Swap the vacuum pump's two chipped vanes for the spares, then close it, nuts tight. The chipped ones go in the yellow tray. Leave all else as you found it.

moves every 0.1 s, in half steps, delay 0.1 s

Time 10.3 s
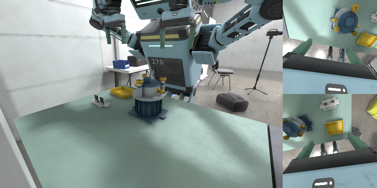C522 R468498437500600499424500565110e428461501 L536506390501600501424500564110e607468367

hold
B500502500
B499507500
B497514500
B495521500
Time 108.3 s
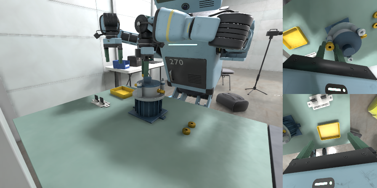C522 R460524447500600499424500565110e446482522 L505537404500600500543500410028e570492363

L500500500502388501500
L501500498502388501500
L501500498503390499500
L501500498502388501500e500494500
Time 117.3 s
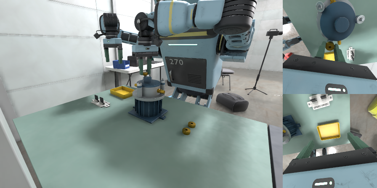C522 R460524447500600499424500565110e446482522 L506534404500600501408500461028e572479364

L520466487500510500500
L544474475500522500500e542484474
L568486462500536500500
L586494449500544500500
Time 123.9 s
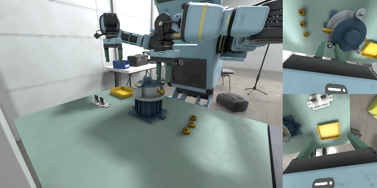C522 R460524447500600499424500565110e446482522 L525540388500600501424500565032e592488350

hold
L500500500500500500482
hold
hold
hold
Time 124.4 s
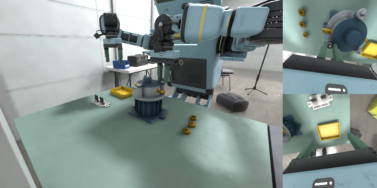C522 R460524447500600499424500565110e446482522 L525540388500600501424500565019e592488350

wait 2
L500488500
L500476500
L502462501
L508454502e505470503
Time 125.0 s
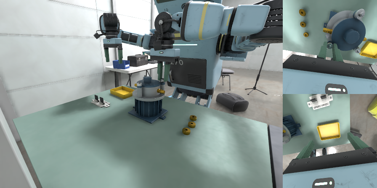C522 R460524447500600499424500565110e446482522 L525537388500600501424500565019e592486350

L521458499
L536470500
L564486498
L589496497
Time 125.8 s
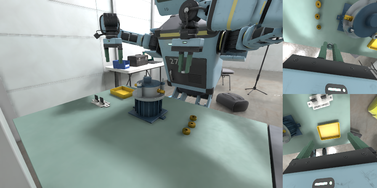C522 R461524447500600499424500565110e447482522 L551531388499600501424499565019e617484345

L546566498
L528582498
L514596498
L507602499
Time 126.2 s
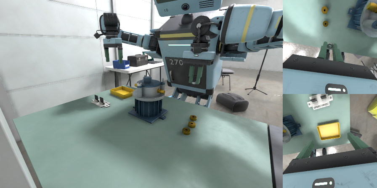C522 R460524447500600499424500565110e446482522 L560547387500600501424500565019e623494343

L502602501e501548498
L500594500e500546500
L500582500e499544502
L500568500
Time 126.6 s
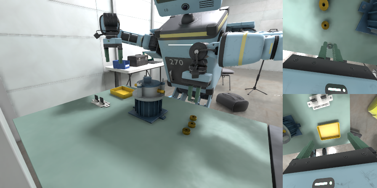C522 R460524447500600499424500565110e446482522 L561570387500600501424500565019e623505343

L500548500
L500532500500498500500
L498522499
L498516499
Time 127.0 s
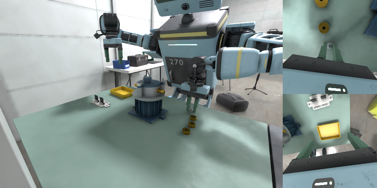C522 R460524447500600499424500565110e446482522 L561578387500600501423500564019e623510344

L500510500
hold
hold
L500506500500500500500
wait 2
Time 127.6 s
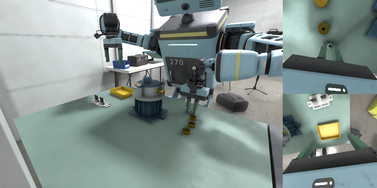C522 R461524447500600499424500565110e446482522 L561579387500600500424500564019e623510344

L500500500
hold
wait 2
L500500500500500500512
hold
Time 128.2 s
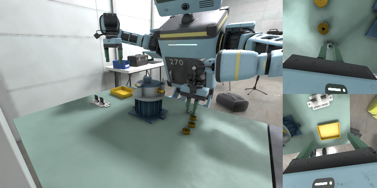C522 R460524447500600499424500565110e446482522 L561579387500600500424500564021e623510344

hold
hold
L500496500
L502488501
L502470501
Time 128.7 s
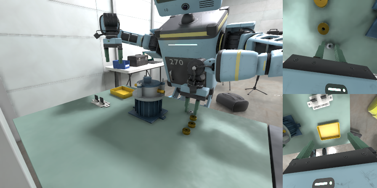C522 R460524447500600499424500565110e446482522 L561578387500600500424500564031e623509344

L500442500
L500416500
L500400500e498442499
L499392502e501436498
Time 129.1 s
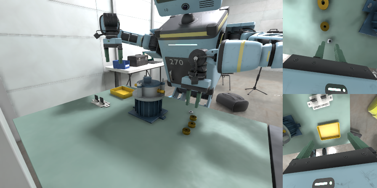C522 R460524447500600499424500565110e446482522 L561564387500600500423500564031e624501343

L496390503e497440501
L491396500e488444505
L477410497e477448506
L461426494
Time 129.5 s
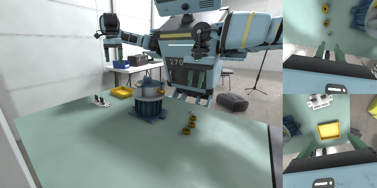C522 R461524447499600499424500565110e447482522 L558539387500600500423499564031e621488344

L442446491
L423464488
L407482485
L396494484
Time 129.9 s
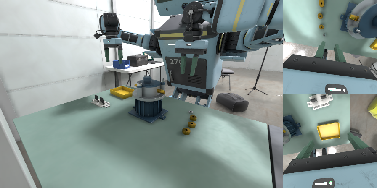C522 R461524447500600499424500565110e446482522 L545530385500600501423500564031e608484346

L390500483
L388502482
L388502482e414496533
L393502482e416498538
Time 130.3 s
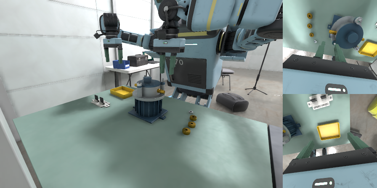C522 R460524447499600499424500565110e446482522 L521530381501600501423500564031e589484352

L401502484e424500540
L418502486e438500538
L443500489
L468502493
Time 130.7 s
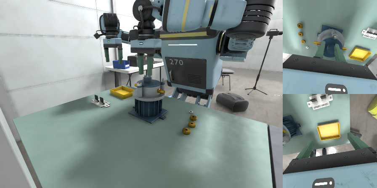C522 R460524447499600499424500565110e446482522 L502530378501600501423500564031e575484360

hold
L496500498
hold
L500500500
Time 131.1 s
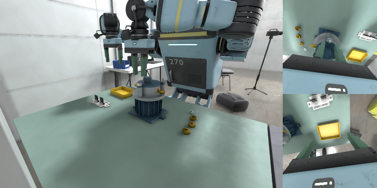C522 R460524447500600499424500565110e446482522 L499530377500600500423500564031e574484361

hold
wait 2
L500512500
L500524500
L501534498
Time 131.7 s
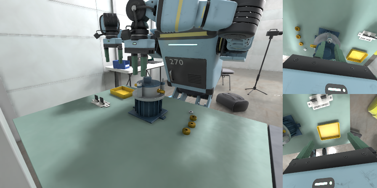C522 R460524447500600499424500565110e446482522 L500532377500600500423500564031e574485361

L499538497
L500534500
L500526500
L500514500
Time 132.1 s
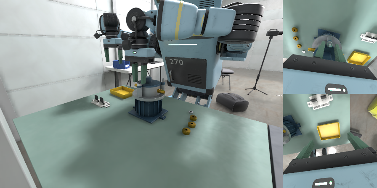C522 R460524447500600499424500565110e446482522 L500539377500600500423500564031e574489360

hold
hold
L500500500500502500483
hold
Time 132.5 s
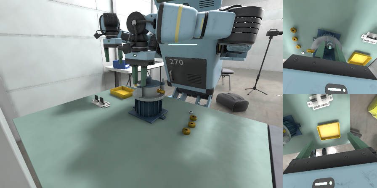C522 R460524447500600499424500565110e446482522 L500541377500600500424500565023e574490360

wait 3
L500500500500500500494
hold
hold
L500488500
L500476500
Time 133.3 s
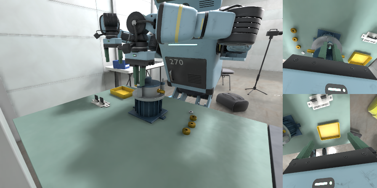C522 R460524447500600499424500565110e446482522 L500540377500600500424500565019e574489360

L503462499
L507454499e506470501
L520458496
L537468494
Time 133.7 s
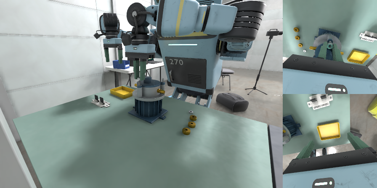C522 R460524447500600499424500565110e446482522 L501531377500600500424500565019e576484360

L564482487
L589494482
L602500479e591498456
L606502479
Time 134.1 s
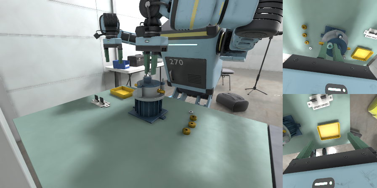C522 R460524447500600499424500565110e447482522 L519529374499600500424500565019e592483351

L608502480
L608506480
L602512479
L596522479
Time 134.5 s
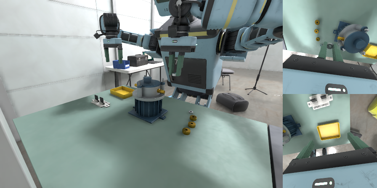C522 R460524447500600499424500565110e446482522 L541530370499600500424499565019e613486345

L585536478e591520492
L575550479e581522498
L564566480
L553580479
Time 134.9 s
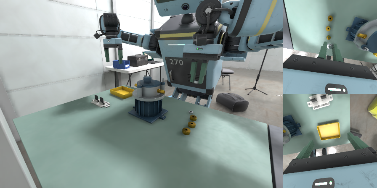C522 R461524447500600499424500565110e446482522 L556538366500600500424500565019e632491344

L544592479
L537596480
L529594483
L521590488e524532505
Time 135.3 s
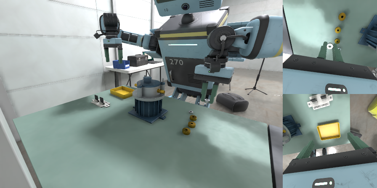C522 R460524447500600499424500565110e446482522 L566558362500600501424500565019e641501345

L510582494499498502500e512528504
L504570497e496524503
L500550500
L500532500
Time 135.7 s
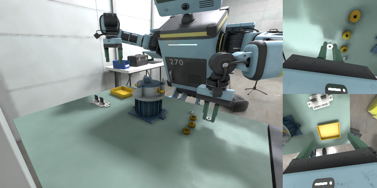C522 R460524447500600499424500565110e446482522 L568575361500600500424500564019e642506346

L500522500
L498518499
hold
L499504502
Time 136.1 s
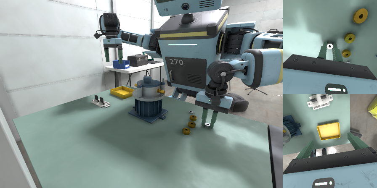C522 R461524447500600499424500565110e446482522 L568579361500600500424500564019e642508346

hold
hold
hold
L500500500
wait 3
L500500500500500500512
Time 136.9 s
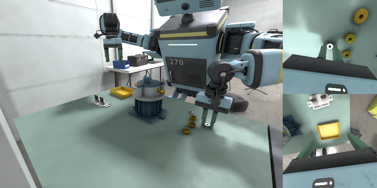C522 R460524447500600499424500565110e446482522 L568579361500600500424500565019e642508346

hold
hold
hold
L500496500
L500488500
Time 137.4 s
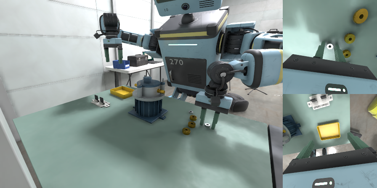C522 R460524447500600499424500565110e446482522 L568579361500600500424500565031e642508346

L499472502
L499448502
L497426501
L490410506
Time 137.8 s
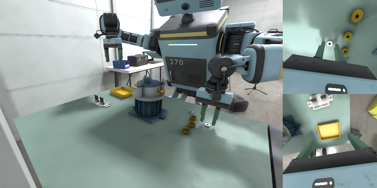C522 R460524447500600499424500565110e446482522 L568568361500600500424500564031e643504346

L481404511e480458495
L472404515e465452494
L463406520
L459412524
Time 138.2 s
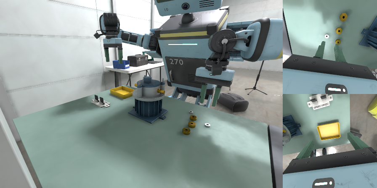C522 R460524447500600499424500565110e446482522 L562547364499600500423499564031e636495344

L453422528
L447436534
L440452539501502498500
L434466547
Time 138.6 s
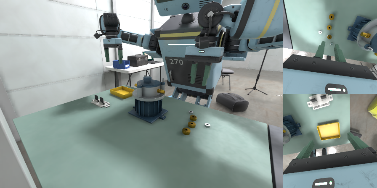C522 R461524447499600499424500565110e447482522 L550533371500600500424500565031e621488344

L427480553500500500500e407476512
L421492559e405478520
L417498563
L417502563
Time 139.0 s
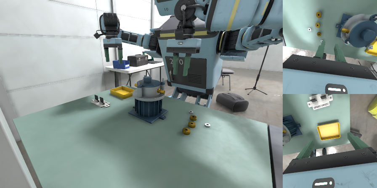C522 R460524447500600499424500565110e447482522 L536530381500600500424500565031e601483348

L417502563
L417502563
Re501500498 L419500563e413490548
L428500555e428492546
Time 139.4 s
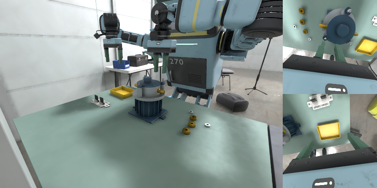C522 R460524447499600499424500565110e447482522 L517531395500600500424500565031e580482357

L442500545e441496542
L461500530e463496529
L479500516
hold
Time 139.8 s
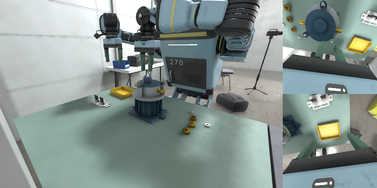C522 R460524447499600499424500565110e447482522 L506530404500600500424500565031e571481364

hold
L500502500
hold
hold
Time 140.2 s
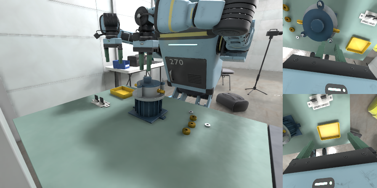C522 R460524447500600499424500565110e447482522 L506531404500600500424500565031e571482364

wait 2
L500510500
L498522499501500498500
L498532499
L498536499
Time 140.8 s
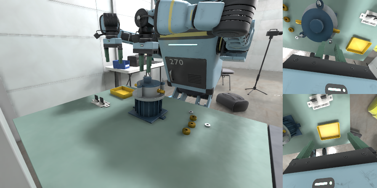C522 R460524447500600499424500565110e447482522 L505535404500600500424500565031e571484364

L500532500
L500524500
L500514500
hold
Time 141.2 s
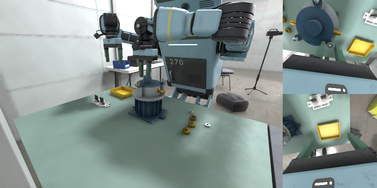C522 R460524447500600499424500565110e447482522 L505540404500600500424500565031e570487363

hold
L500500500500500500483
hold
hold
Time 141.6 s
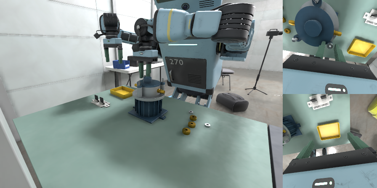C522 R460524447500600499424500565110e447482522 L505540404500600500424500565019e570487363

hold
hold
L500498500500500500494
hold
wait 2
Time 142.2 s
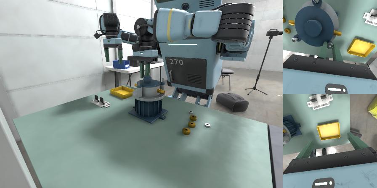C522 R460524447500600499424500565110e447482522 L505540404500600500424500565019e570487363

L500490500
L500478500
L501464498
L504456496
L513458488
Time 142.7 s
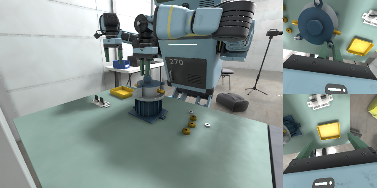C522 R460524447500600499424500565110e447482522 L505534404500600500424500565019e571484363

L522468478
L539480457e547486470
L557490439
L570498428
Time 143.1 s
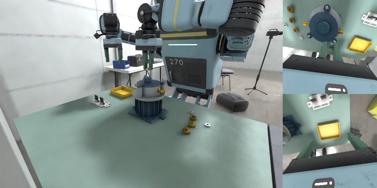C522 R460524447500600499424500565110e447482522 L512529397500600500424500565019e580481357

L572500424
L572502422
L572502422498500499500e591508465
L572504424e592502472
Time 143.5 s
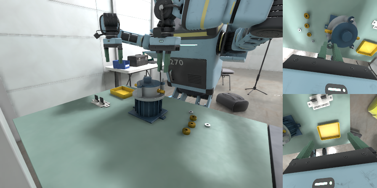C522 R460524447500600499424500565110e447482522 L530529378500600500424500565019e600484348

L571506426
L567514428
L562524435
L555538443
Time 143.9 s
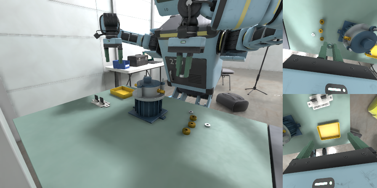C522 R461524447500600499424500565110e447482522 L544532363500600500424500565019e618487344

L552554450
L544570457
L538580463e549536500
L536590469e548534502
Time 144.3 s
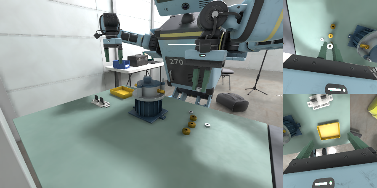C522 R461524447500600499424500565110e447482522 L554544355501600500424500565019e630495344

L531594473e541536503
L523592480e525538504
L515586487e514532503
L508576493
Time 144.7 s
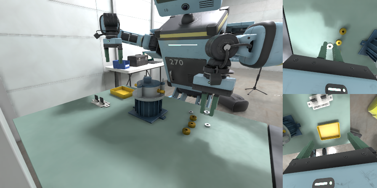C522 R461524447499600499424500565110e447482522 L560563350501600500424500565019e636502344

L501566498
L498546499
L500532500
L500522500
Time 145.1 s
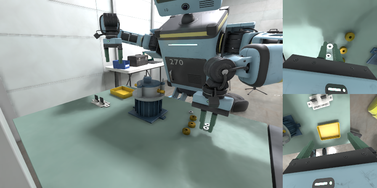C522 R460524447500600499424500565110e447482522 L561576349501600500424501565019e636507345

L500516500
L500510500
hold
hold
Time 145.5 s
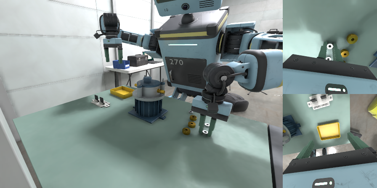C522 R461524447500600499424500565110e447482522 L561579349501600500424501565019e635508345

L500502500502498501500
hold
hold
L500502500500500500512
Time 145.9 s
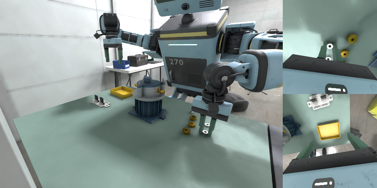C522 R460524447500600499424500565110e447482522 L561579349500600501423500564019e636508345

hold
hold
hold
L500494500
L500484500
